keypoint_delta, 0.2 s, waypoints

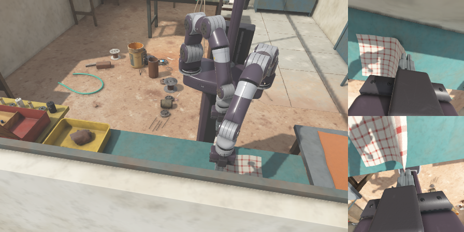R 244 812 800, 2 100 0, -99 2 16, 3. L 204 813 542, -4 99 -13, -99 -2 16, 3. Base. Camera 1032, 2 68 73, 100 -3 0

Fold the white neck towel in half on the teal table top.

R543510491503499501494499503 L539508486502502512511501510 B500500500
